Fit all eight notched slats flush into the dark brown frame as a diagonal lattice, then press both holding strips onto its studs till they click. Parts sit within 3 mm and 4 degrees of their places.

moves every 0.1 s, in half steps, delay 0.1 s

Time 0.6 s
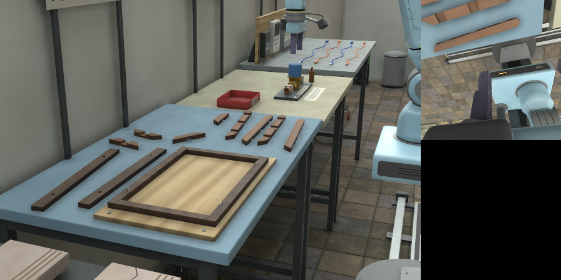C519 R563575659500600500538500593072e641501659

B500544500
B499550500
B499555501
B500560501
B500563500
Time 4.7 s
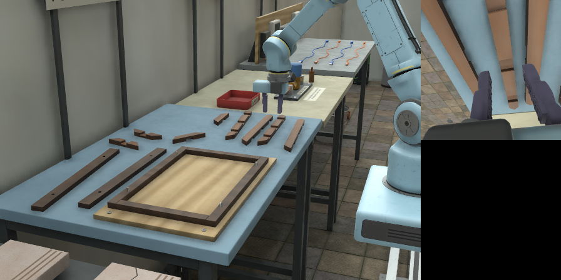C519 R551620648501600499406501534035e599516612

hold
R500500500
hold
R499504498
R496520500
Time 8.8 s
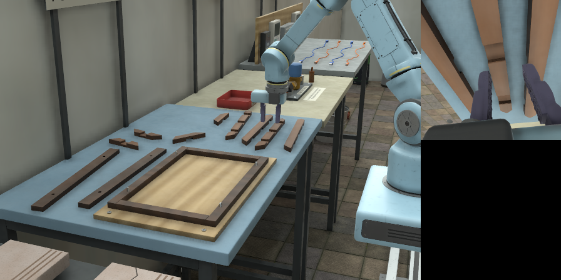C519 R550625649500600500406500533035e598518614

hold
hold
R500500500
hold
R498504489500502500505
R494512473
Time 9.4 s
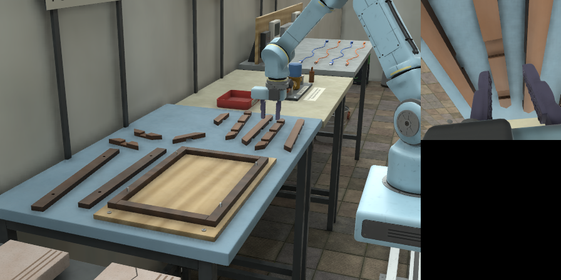C519 R550625649500600500406500533036e598518614

R491518460500502500500
R492522458
R493526464500502500500
R495528477
R497528488
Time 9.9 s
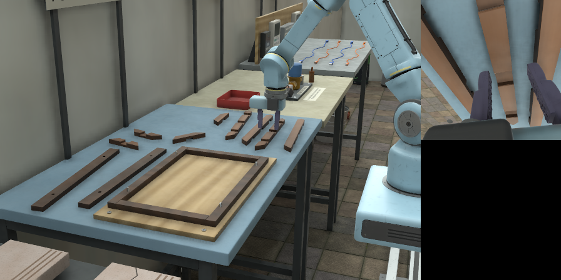C519 R548631639500600500406500535040e593519612

R500524496
R500518500
R500512500
R500508500
hold
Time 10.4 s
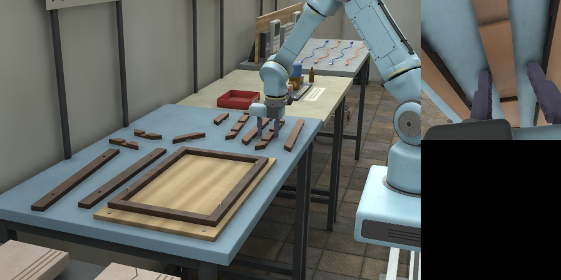C519 R548635639500600500406500535040e591521613

hold
R500498500500500500460
hold
hold
hold
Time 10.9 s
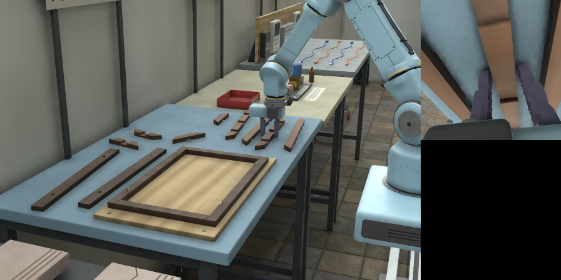C519 R548635639500600500406500535024e591521613

hold
hold
hold
hold
R500472500
R498442497500502500500
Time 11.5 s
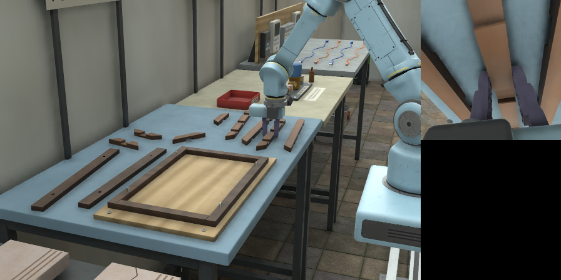C519 R548635639500600500406500535023e592519612

R488430481500512500500
R474436462500526500500
R453456435500544500500
R439476413500558500500
R433492403501564497500
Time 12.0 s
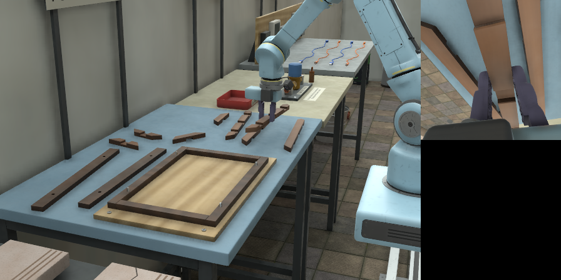C519 R540619628500600500419499558023e592513598

R434498400499564498500
R432500401500564500500
R433500403501566502500
R432500401501566502500
R434500400500566500500
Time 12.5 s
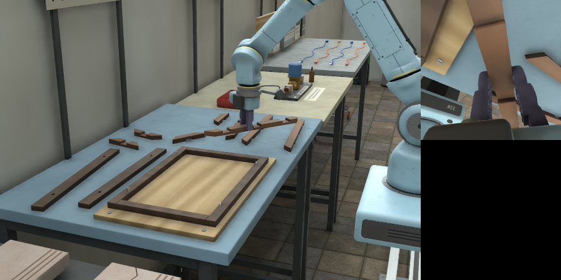C519 R522619600500600500468500595023e579514583

R434500400500566500500
R432500401500566500500
R432500401500566500500
R431500399500568500500
R434500400500568500500
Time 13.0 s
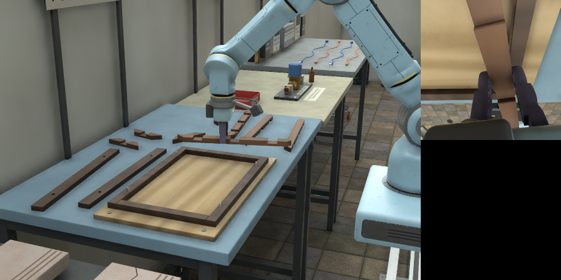C519 R503619573500600500530500595023e567520565

R435500402500566500500
R434500404498564501500
R435500406499562503500
R444504417501556502500
R454508432500546500500
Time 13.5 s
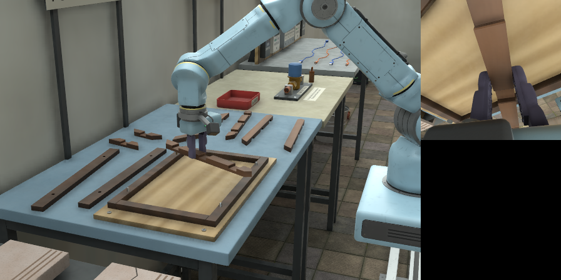C519 R485619546500600500579500561023e556532546

R464514447498536501500
R474522462500526500500
R484526479500514500500
R496524493
R501514502
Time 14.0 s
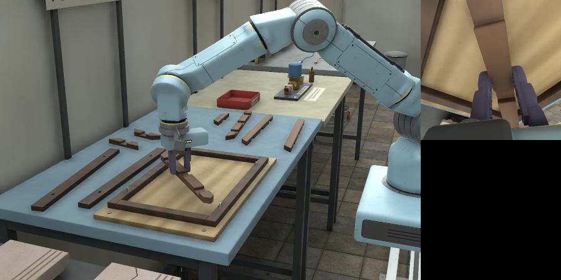C519 R478624535500600500592500539023e551540540

hold
hold
hold
hold
R498504501
R498508501500502500500
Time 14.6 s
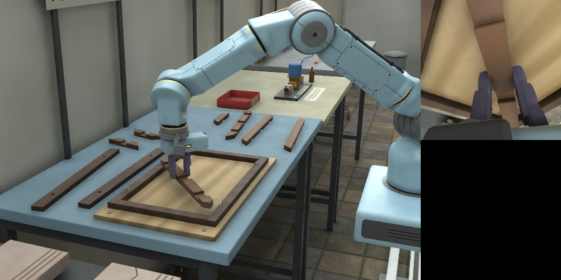C519 R478625535500600500592500539023e551540540

R498510501
R500510500
R500510500
R500508500
R500508500
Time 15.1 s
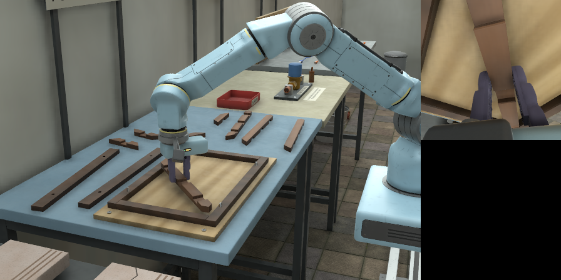C519 R477628535500600500592500538023e550541540

R500510500
R500510500
R500508500
R500508500
R500508500
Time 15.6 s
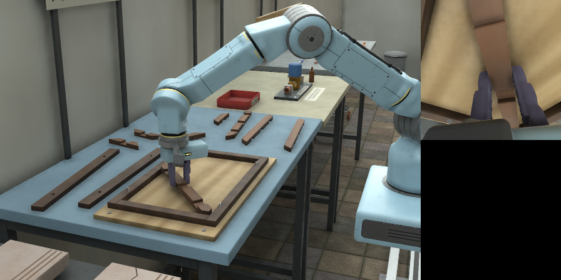C519 R477631536500600500592500538023e549543540

R500508500
R500508500
R500506500
hold
hold
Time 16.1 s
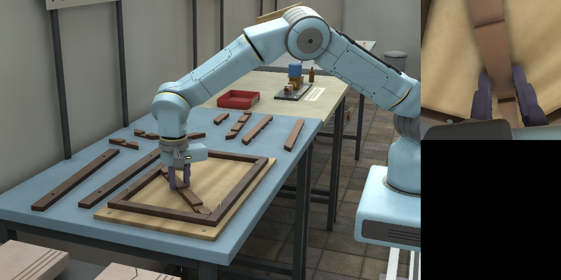C519 R477632536500600499592500538023e549543540

R500502500500500500510
R500502500500500500509
hold
hold
R499500498
R498498497
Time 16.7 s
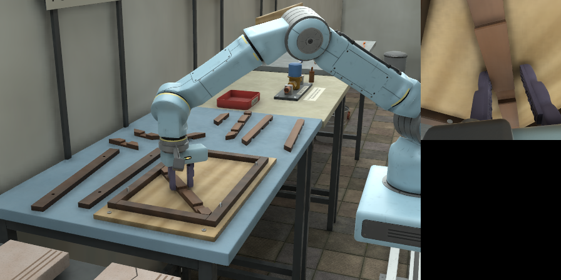C519 R477633535500600499592500538032e549543540

R496488498
R497476499
R496464505500496500500
R496456512500492500500
R490460533500480504508
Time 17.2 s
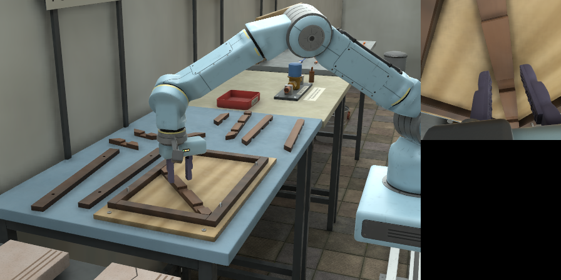C519 R476625536500600500591500541032e550541541

R484472560502462506500
R480482584504450507500
R476492596507442507500
R474498597510438508500
R474502600510438508500
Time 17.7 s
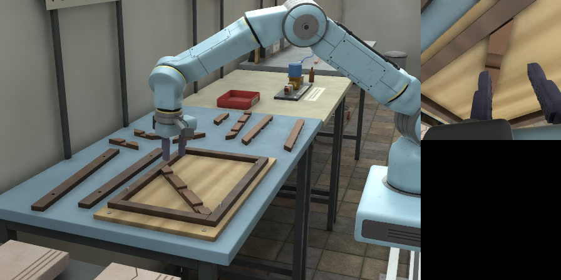C519 R470621559492600503562502579040e549539555

R477500601509438506500
R475500599512438507500
R475500599513438506500
R475500599513438506500
R475500602515438505500
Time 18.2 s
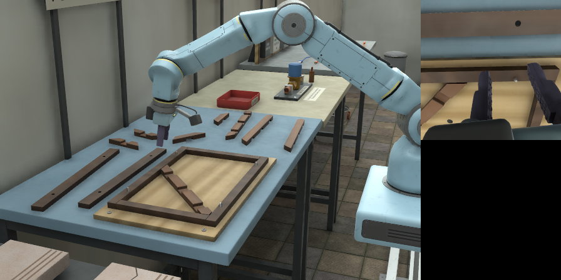C519 R464621586484598507507495600040e547542574

R474500600517438504500
R474500600518438505500
R475502599518440505500
R475500599519440504500
R474500600521438503500
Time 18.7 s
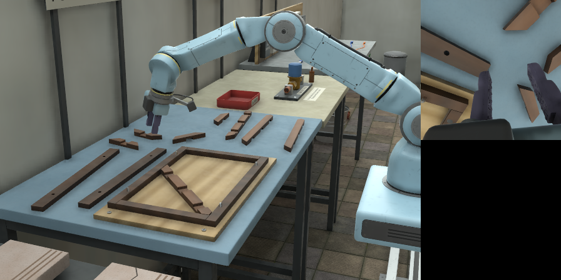C519 R456621614474596511452477585040e546550591

R476500596520442501500
R477502591520446501500
R479506582520450501500
R483512570517458501500
R486516549513470501500
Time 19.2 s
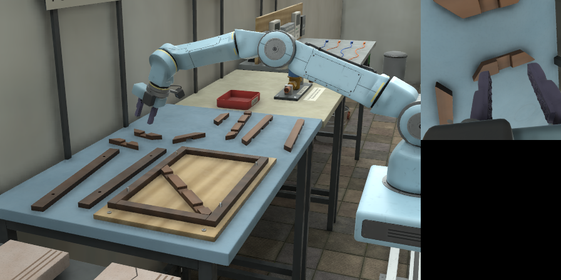C519 R451622638467593514419465546040e544566604

R492520529508482502500
R496516512504492500500
R498506504
hold
hold
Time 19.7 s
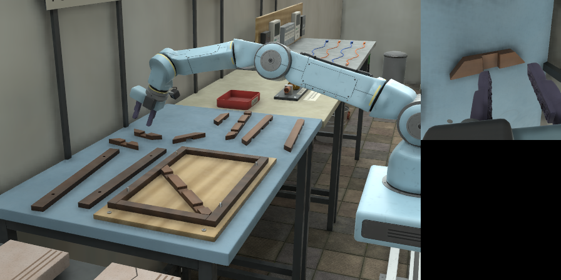C519 R449625642466593515415463538040e543571606

hold
R503518501501498502500
R504534500
R504532502
R508524505
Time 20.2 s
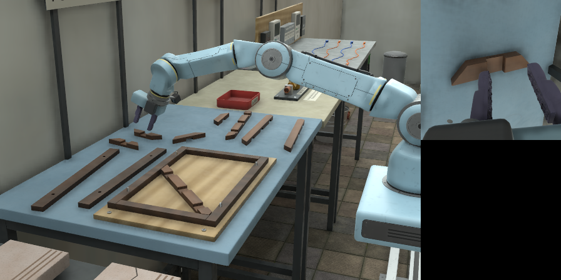C519 R450630642465593515415462537040e544571607

R526514514499500498500
R545504526498500497500
R554504532497500495500
R557504533497500495500
R559504533496500493500
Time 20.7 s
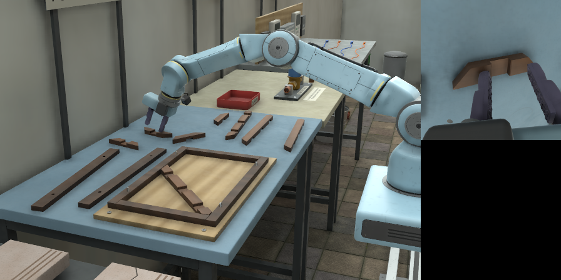C519 R461631648468594514414465537040e551562613

R560504535497500492500
R559504536497500492500
R559504533497500492500
R560506535496500491500
R558506534496500491500
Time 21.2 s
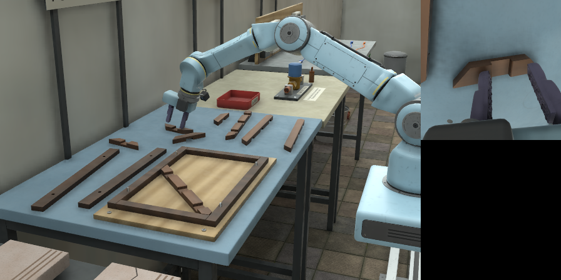C519 R477632657475596511412472538040e560554620

R555506534496500493500
R550506530496500493500
R538506523497500492500
R526504514
R515502509
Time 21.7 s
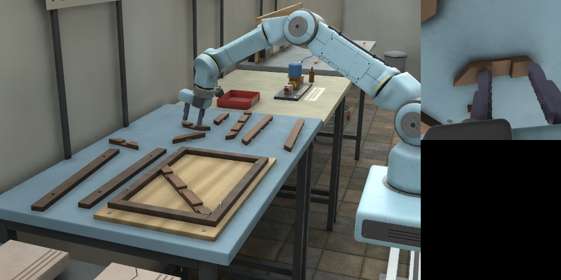C519 R489632664480598508410478539040e566551625

R505500504
R498490501
R497482499499502498500
R497484499497514499500
R496492500493530500500
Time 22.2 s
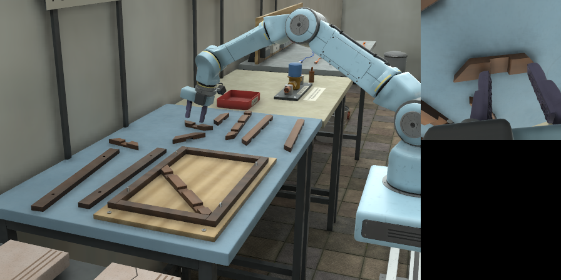C519 R490629665481598508412479543040e566551624

R496494500490546499500
R496494500489556498500
R494494499486562497500
R494494499486562497500
R494494499488562496500
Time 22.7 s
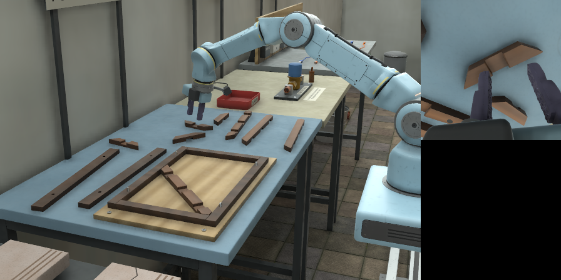C519 R488628665486599505446488584040e561553621

R494492499491564496500
R496494500492564495500
R496494500491564494500
R494494499491564494500
R494492499492564495500
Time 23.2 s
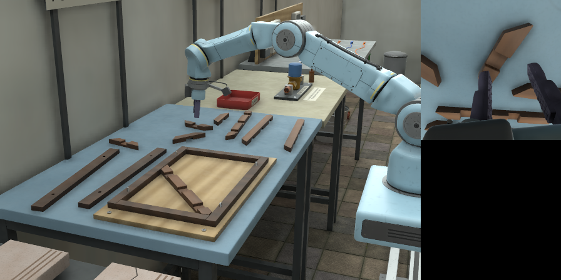C519 R487626665494600502505498600040e556559618

R494494499495562496500
R496494500496558493500
R497496499497548495500
R497496499498538497500
R497496499498526497500
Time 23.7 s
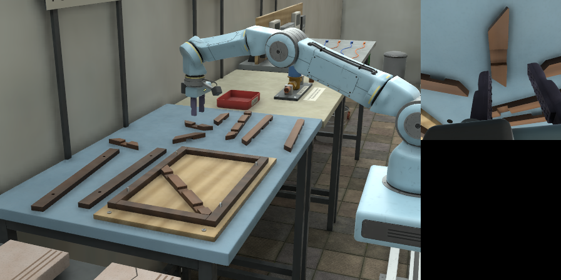C519 R486624664498600500552501585040e552564617

R497500499498518497500
R500500500499510498500
hold
hold
R497520499
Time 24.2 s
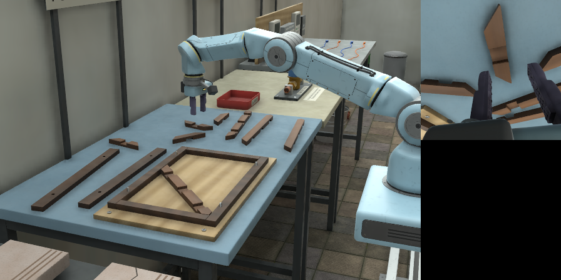C519 R486624664500600499560501580040e551566617

R497536499
R497542499
R497534499499498503500
R499530498
R500524500
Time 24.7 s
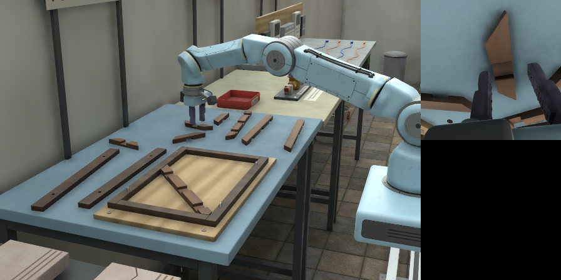C519 R485633664499600499559501581040e550569617

R500514500
R500510500
hold
hold
R500500500500500500460
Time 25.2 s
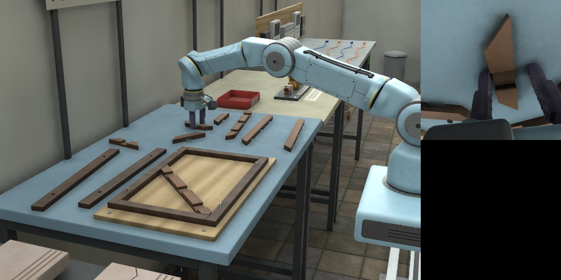C519 R485636664499600499559502581040e550570617

hold
hold
hold
hold
hold
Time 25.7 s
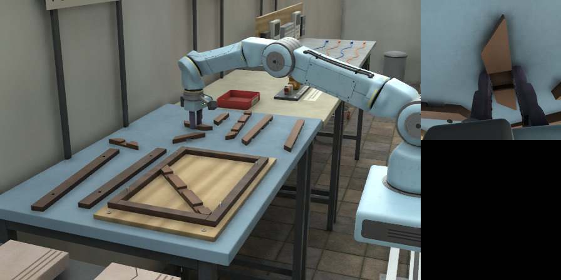C519 R485636664499600499559501581023e550570617

hold
hold
R500470500
R500442496
R496430479500502500500
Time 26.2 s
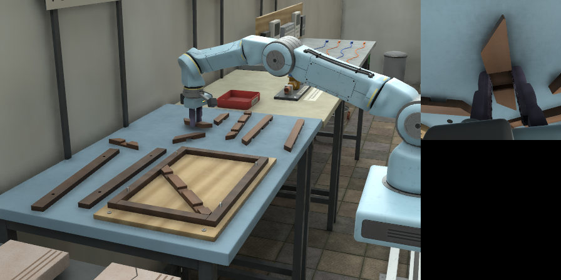C519 R485629664499600499559502581023e551567617

R490436454500506500500
R483454418502510499500
R480474391502512499500
R475492376500512500500
R476498373500512500500
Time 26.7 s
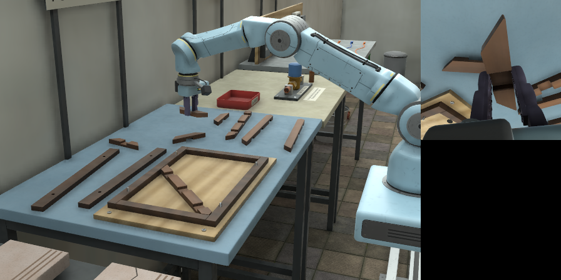C519 R480619640499600500566501575023e550551601

R476502373500514500500
R476502373500514500500
R476502373497514499500
R476502373497512499500
R475500371500512500500
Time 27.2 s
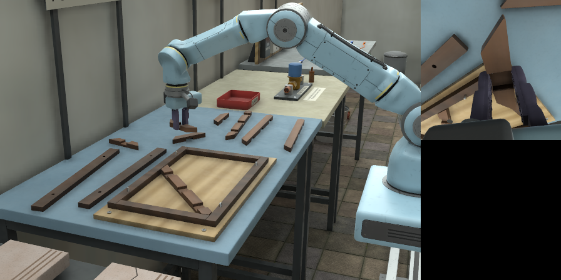C519 R474620605499600499575502566023e547544581

R476500373500514500500
R477502375500514500500
R476504373500512500500
R475502371500512500500
R475502371498514501500
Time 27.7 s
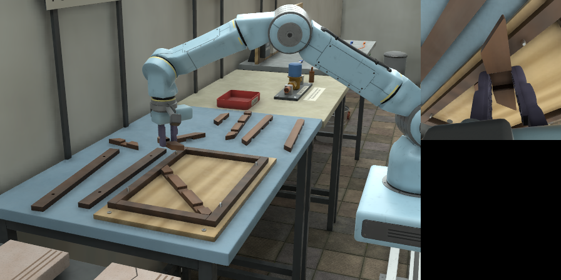C519 R467620570499600499583501556023e544545561

R477502372498514501500
R476502373500512500500
R475502376500512500500
R478504381498512501500
R482506398498510501500
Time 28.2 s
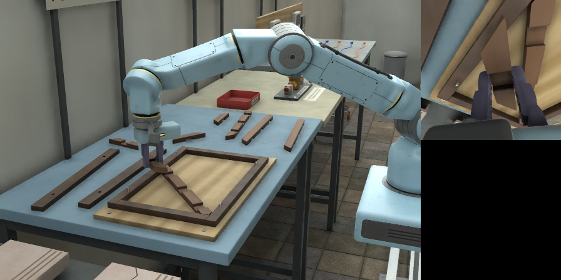C519 R461621535499600499589502545023e541555543

R484510415500510500500
R487516435500508500500
R490522452
R495526474500502500500
R497526492
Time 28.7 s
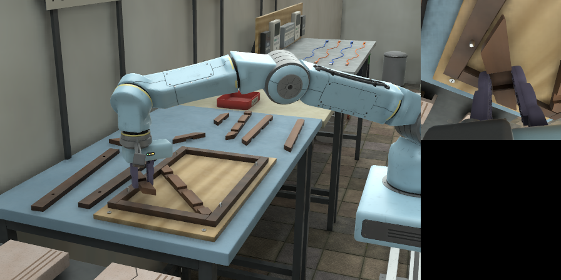C519 R458626519499600499592501539023e538568535

R500514500
hold
hold
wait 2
R499504503
R499508503498500501500
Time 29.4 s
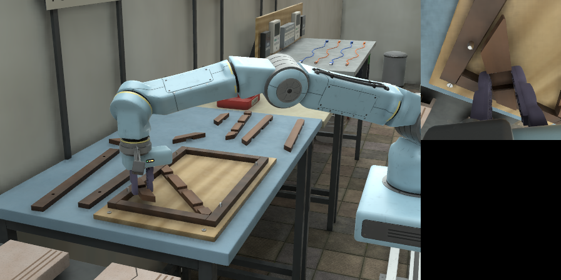C519 R458627519499600499592501539023e537568535

R498512501
R500510500
R500512500
R500510500
R500510500
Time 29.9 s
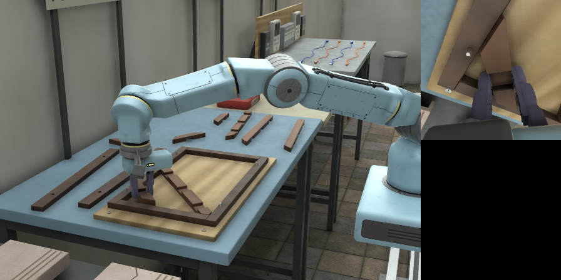C519 R457630519498600498592502539023e537569535

R500510500
R500510500
R500510500
R500506500
hold
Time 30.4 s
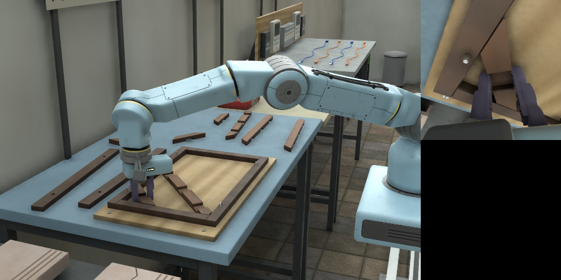C519 R457633519498600498592502539023e537569535

hold
R500504500501500502510
R500504500501500502509
hold
hold
R498502501
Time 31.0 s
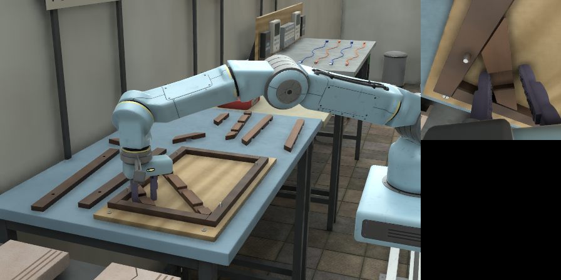C519 R457633519498600499592502539031e537569535

R497500499
R497492499
R497478499
R497466499
R498462501
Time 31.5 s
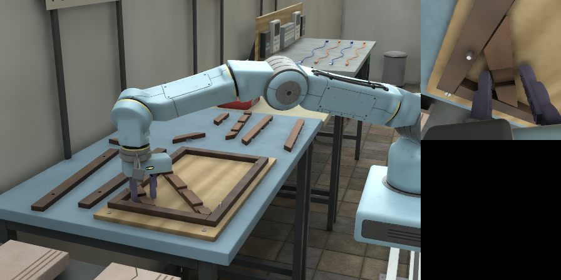C519 R457630519498600499592502539032e537569535

R500464500
R500464500
R499472498
R500486500
hold
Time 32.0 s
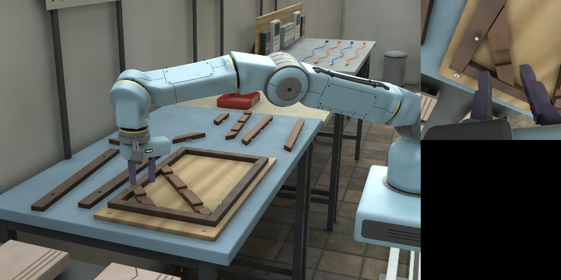C519 R457621519498600499592503539032e538568536

hold
B500499500
B500492500
B500478500
B500463500
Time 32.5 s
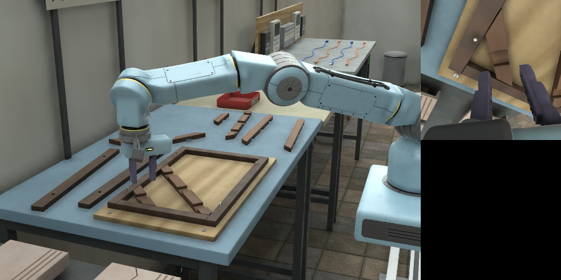C519 R458621522498600499592502539032e539568539

B500452500
B500447500
B500448500
B500455500
B500465500
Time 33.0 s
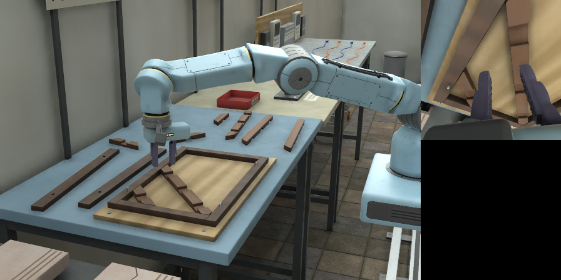C519 R469621547498600499592503539032e549567564

B500479500
hold
hold
hold
hold
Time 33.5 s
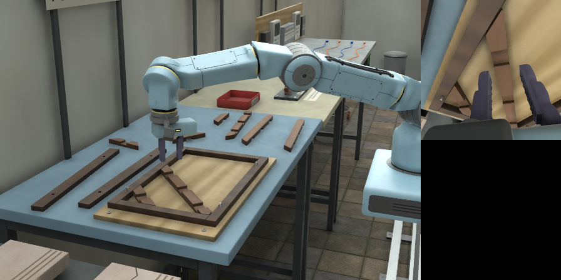C519 R471621552498600499592503539032e551567569

hold
R494500513502486503508
R487500527502470506500
R481500541504456509500
R476500548506448513500
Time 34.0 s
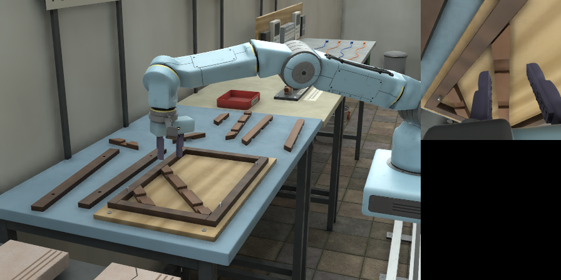C519 R468621557493600500582506557040e551565572

R474498552506442513500
R473498555509440513500
R473500558511440514500
R475498557513440513500
R473498555515440512500
